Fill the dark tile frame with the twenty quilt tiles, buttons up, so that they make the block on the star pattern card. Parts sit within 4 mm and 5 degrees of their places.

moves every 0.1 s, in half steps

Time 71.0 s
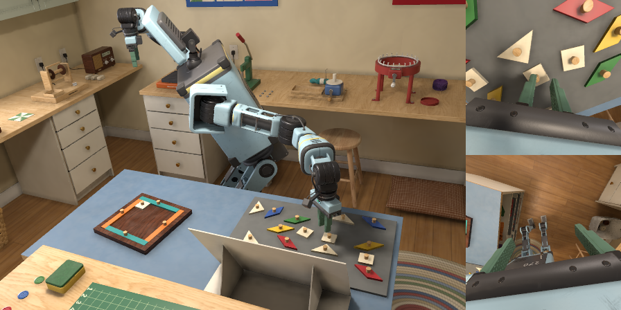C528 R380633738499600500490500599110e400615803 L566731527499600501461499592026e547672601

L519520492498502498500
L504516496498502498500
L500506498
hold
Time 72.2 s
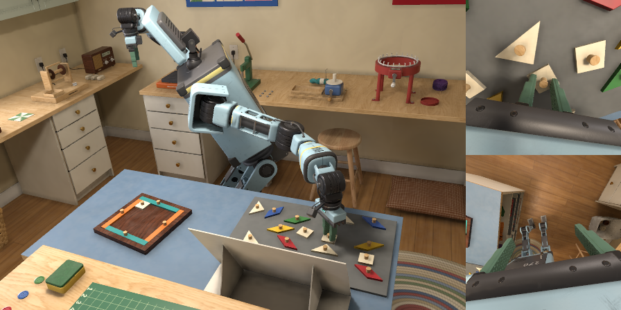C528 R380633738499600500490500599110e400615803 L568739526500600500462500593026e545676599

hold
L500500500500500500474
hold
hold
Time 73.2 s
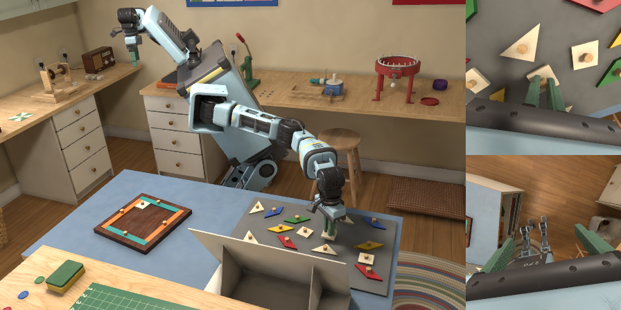C528 R380633738499600500490499599110e400615803 L567733526500600500462500592013e546674599

L447448510500502500500
L420468517e517496532
L399488521502502502500e511512529
L391498522502502502500e506518521
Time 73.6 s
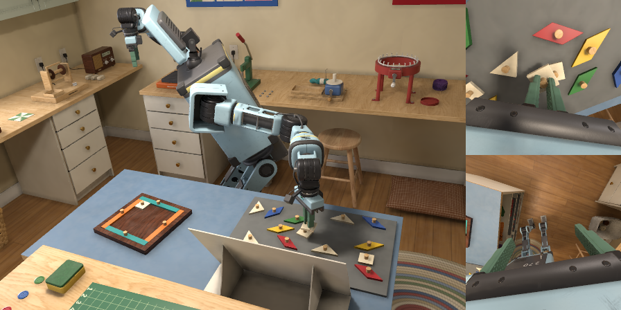C528 R380633738499600500490499599110e400615803 L549727530500600500464500593013e549672606

L391502522
L389500520500502502500
L389500520
L391500522502502500500e495512489
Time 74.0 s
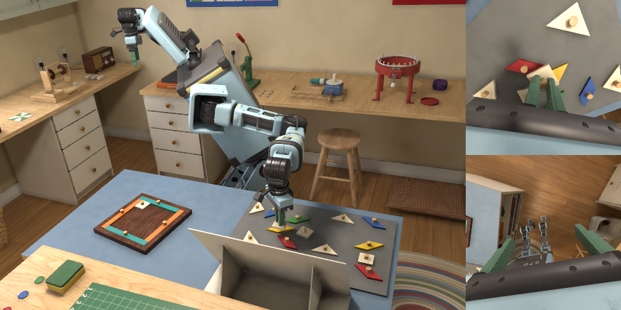C528 R380633738499600500490500599110e400615802 L525727534500600500465500594013e549674608

L389500522502504500500e488514479
L391500520e487510474
L391500522500502502500e483514470
L393500520
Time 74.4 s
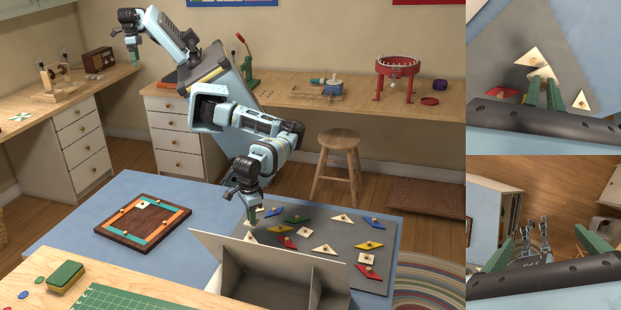C528 R380633738499600500490499599110e400615803 L501726539500600500467500594013e546677602

L393500520500502500500
L391498522502504500500
L393498520
L393500520500502502500
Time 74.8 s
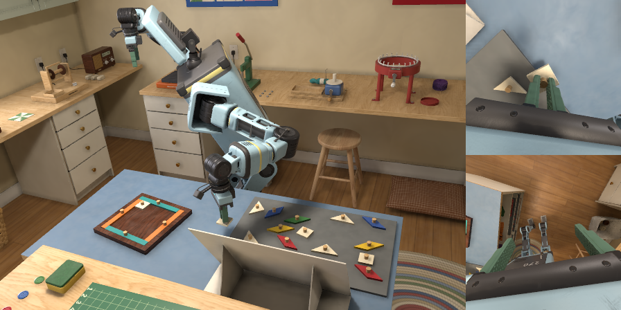C528 R380633738499600500490499599110e400615803 L477726543500600501468500595013e539678591

L391500522
L391498522500502500500
L391498520
L391498520500502502500
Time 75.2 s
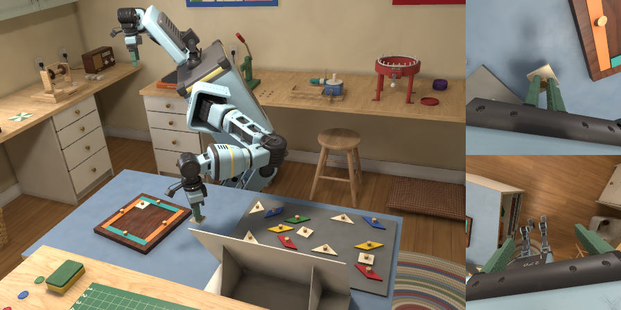C528 R380633738499600500490499599110e400615803 L452726548500600500469500595013e526678576

L393498522500504502500
L393498522
L391500520
L391500520500502500500
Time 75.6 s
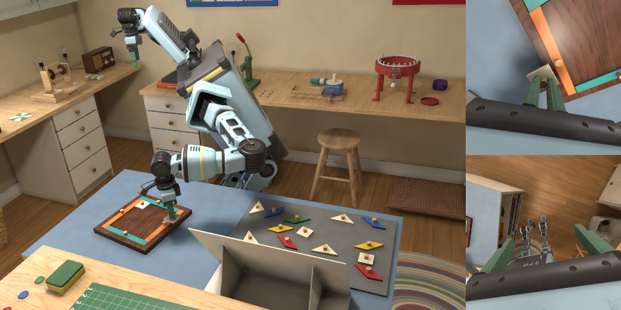C528 R380633738499600500490499599110e400615803 L428725553500600500471500596013e508675563

L391498522
L393498522500502502500
L393498520502504502500
L391498520
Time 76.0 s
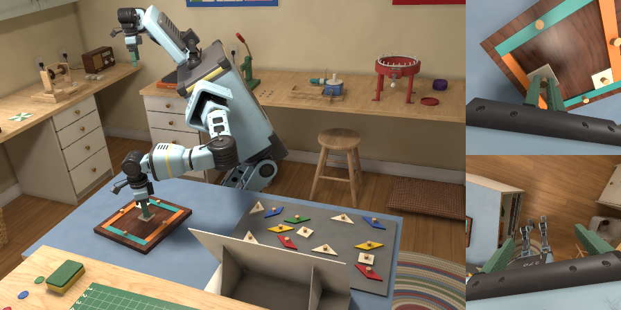C528 R380633738499600500490499599110e400615803 L407725557500600500473500596013e484665555

L393500520500502502500
L395500520
Re500500500 L403502519500502500500e396466511
L422518515
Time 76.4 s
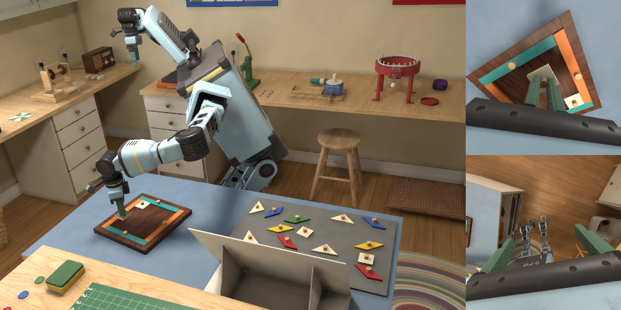C528 R380633738499600500490499599110e400615802 L382725562501600501475500597013e459655556

L446536512500502502500
L473538505
L494532499
L502518498
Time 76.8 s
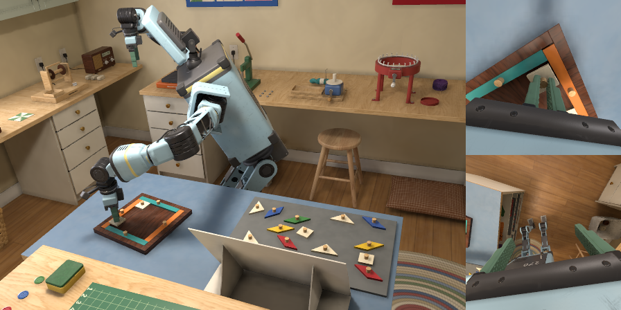C528 R380633738499600500490499599110e400615803 L377733563500600500475500597013e450655558

hold
L500500500
hold
hold
L500504500
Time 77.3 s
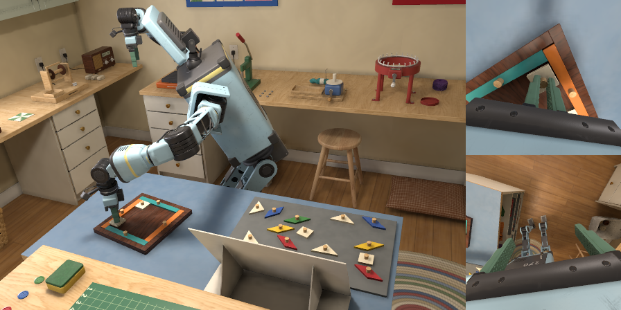C528 R380633738499600500490500599110e400615803 L377733563499600500475500597013e450655558

L500508500
L500510498
L500512498
L498512500
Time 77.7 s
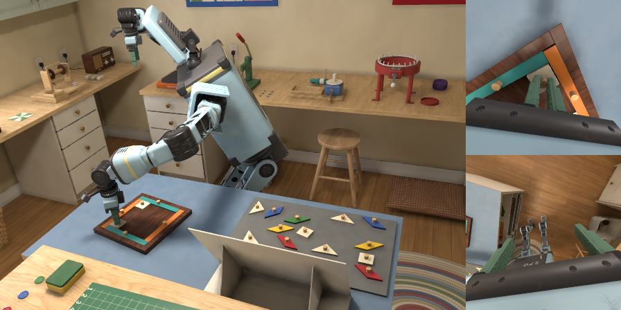C528 R380633738499600500490500599110e400615803 L377735563499600500475500597013e450655558

L496508502
hold
L498502500500500500510
L500500500500500500508
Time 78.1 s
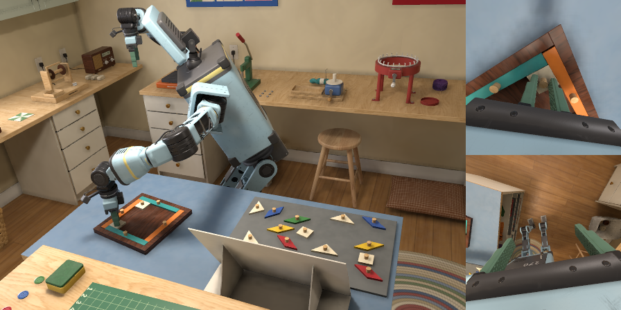C528 R380633738499600500490500599110e400615803 L376736563500600500475500597023e449655558

L500500500
hold
hold
hold
L500480500
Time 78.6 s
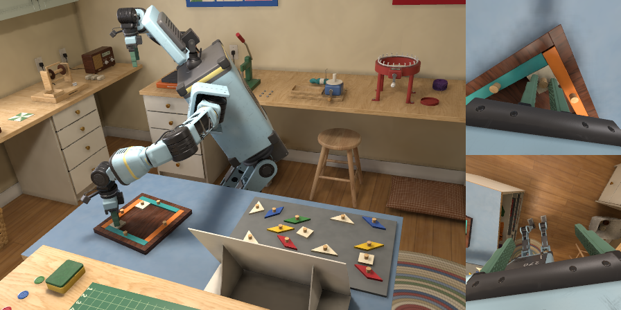C528 R380633738499600500490500599110e400615803 L376736563500600500475500597021e449655558

L506462499
L537460496500502500500
L567468493500504500505
L590482490500504500500
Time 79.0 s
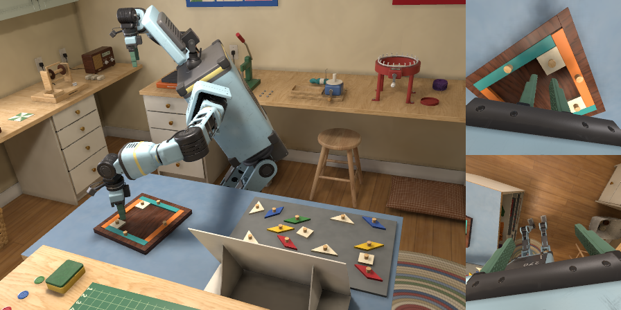C528 R380633738499600500490500599110e400615803 L386728562499600500477500597026e459655556

L604494489500506498500
L610502490500506498500
L608502490500506500500e614550509
L608502490500506500500
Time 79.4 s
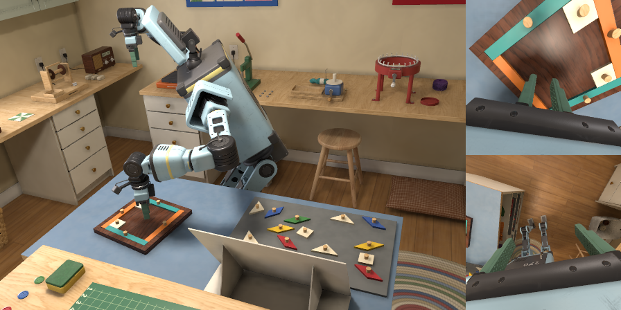C528 R380633738499600500490500599110e400615803 L407728560499600500481500598026e484665555

L610500490500506498500
L608500492500506498500
L610502490500504498500e605536548
L610502492500506498500e602528556
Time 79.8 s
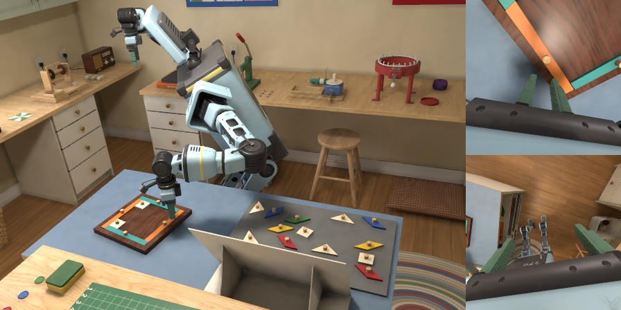C528 R380633738499600500490500599110e400615803 L434728557499600500485500599026e508675564

L609500494500506498500e600522563
L609500498500506500500e593516571
L606502502500506500500e584504574
L606502504500506498500
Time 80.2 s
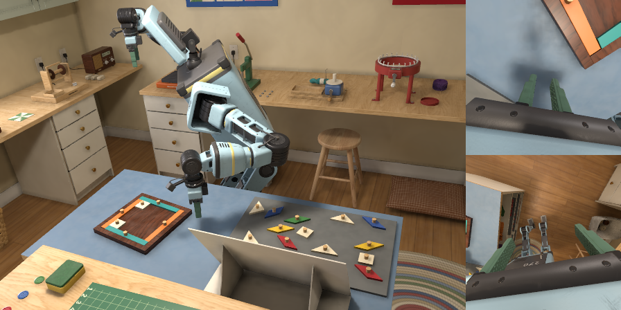C528 R380633738499600500490500599110e400615803 L458728557499600500490500600026e529679579

L608500508500504498500
L609500514500504498500
L606500522500506500500
L601502531502506500500
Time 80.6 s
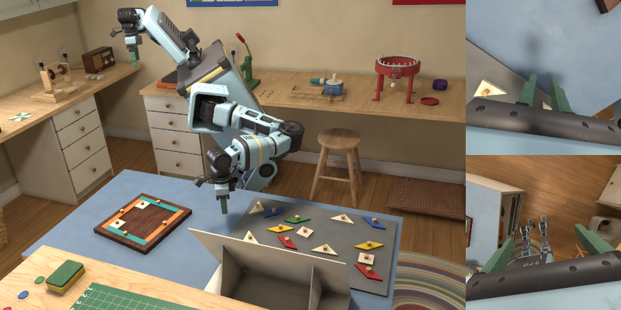C528 R380633738499600500490500599110e400615803 L482729561499600500494500600026e545678600

L598502539502506500500
L596502543500506498500
L589500546e526504614
L578504543500504500500e511522604
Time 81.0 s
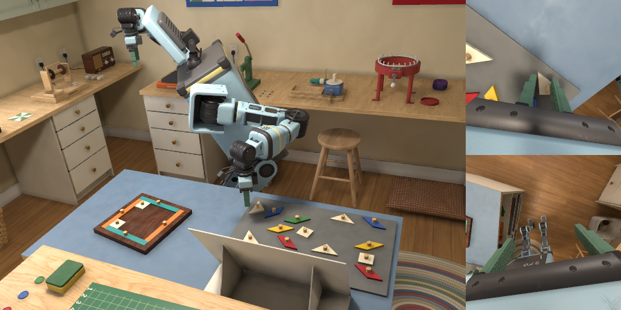C528 R380633738499600500490500599110e400615803 L502729571500600500498500600026e554676625

L562510535500504500500e503516583
L538518520
L517522508
L504516502
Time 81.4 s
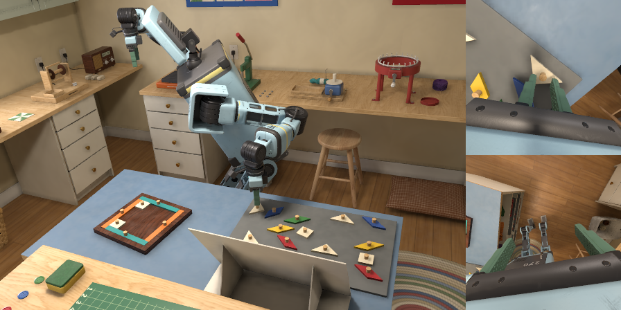C528 R380633738499600500490500599110e400615803 L510733575500600500499500600026e554679638

L500506500500502500500
L500500500
hold
L500500500
L500508498
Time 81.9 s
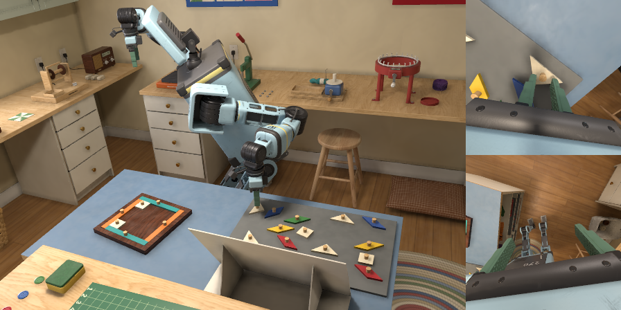C528 R380633738499600500490500599110e400615803 L510733575500600500500500600026e554679638

L500518498
L500522498
L500520500
L500514500
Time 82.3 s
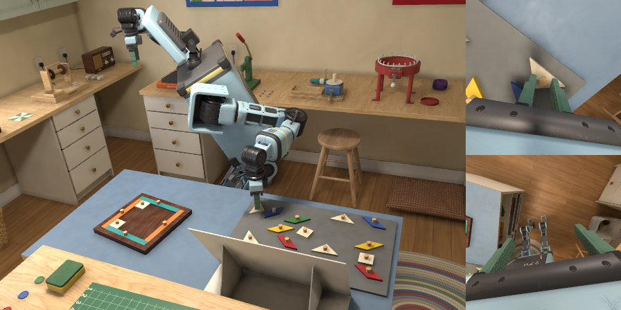C528 R380633738499600500490500599110e400615802 L510737575500600500500500600026e554681638

L500506500
hold
L500500500500500500474
hold
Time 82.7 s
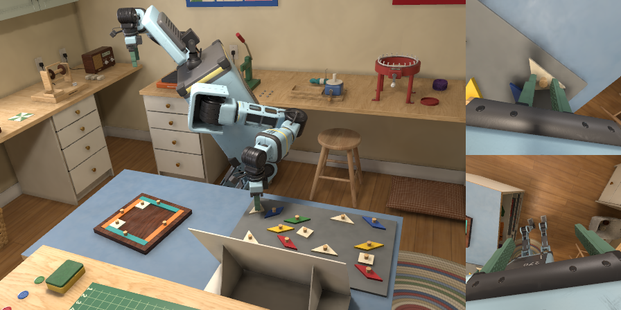C528 R380633738499600500490500599110e400615803 L510738575500600500500500600023e554681638

hold
hold
hold
hold
L500480500
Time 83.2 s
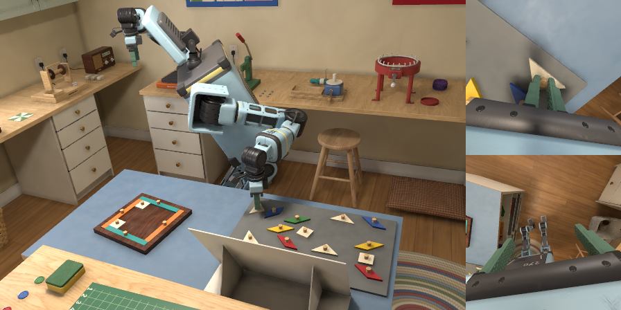C528 R380633738499600500490500599110e400615803 L510738575500600500500500600013e554681638

L496460498
L477450487
L455450473
L432468456502502500500e489500402
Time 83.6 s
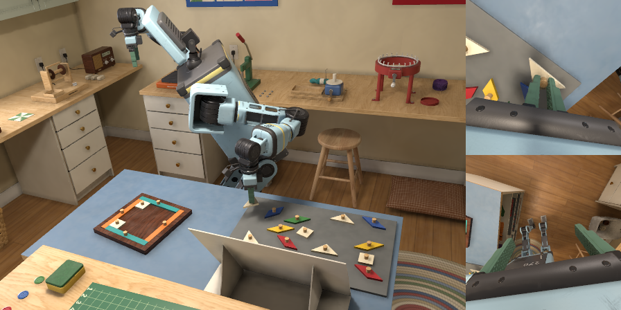C528 R380633738499600500490500599110e400615803 L503727570500600500501500600013e554677631

L415490446e477516385
L406498445500502500500
L401498451
L397498464500502500500
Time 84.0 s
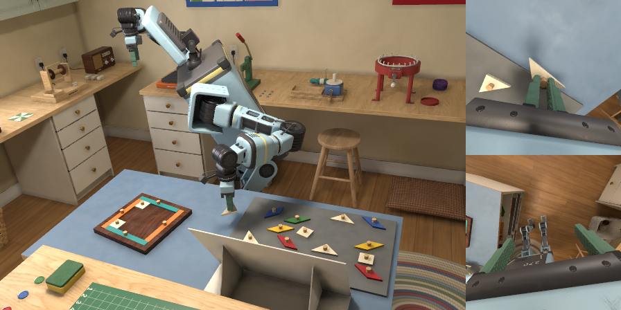C528 R380633738499600500490500599110e400616802 L482726559500600501502499600013e547679605

L394500478
L392500492498502500500
L391498502498502502500
L392498510500502502500
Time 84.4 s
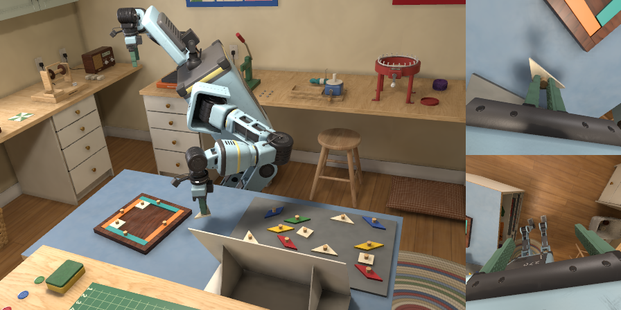C528 R380633738499600500490499599110e400616802 L461726558500600500503500600013e533680583

L394498514
L393498520500502500500
L393498524500504502500
L394498528
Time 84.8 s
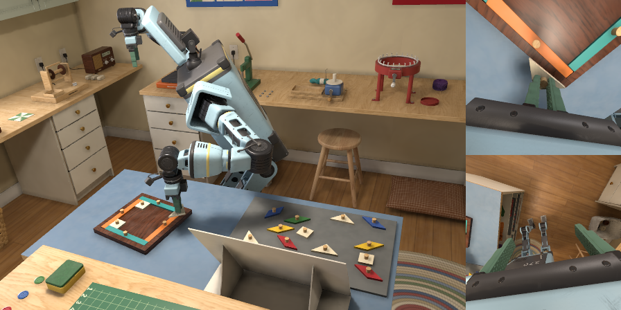C528 R380633738499600500490499599110e400616802 L434726563500600500505500600013e513677567

L396498531500502500500
L396498533500502500500
L396498533
L398498533500502502500
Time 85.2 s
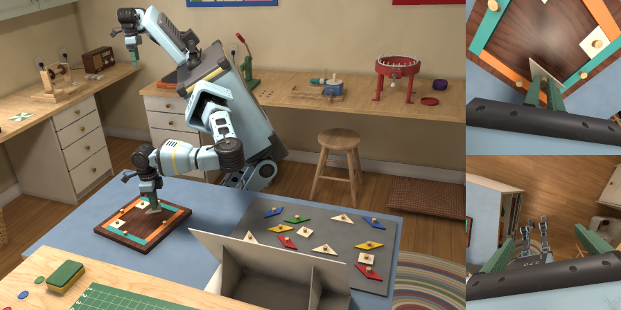C528 R380633738499600500490499599110e400616802 L411725570501600500506500600013e489669556

L398498533
L398498531502502502500
L404502530
L425518524500502500500
